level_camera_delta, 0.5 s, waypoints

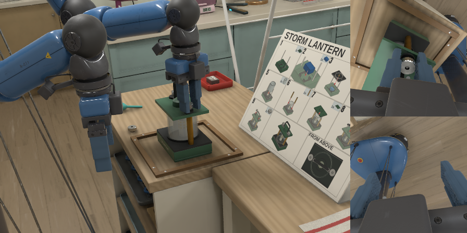R -165 379 720, 1 100 0, 10 0 -99, 94. L 6 394 959, 1 100 0, -79 1 -61, 24. Base. Camera 539, -3 40 92, 100 8 0

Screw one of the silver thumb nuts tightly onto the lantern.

R500500500 L490499498501631500511 B500500500
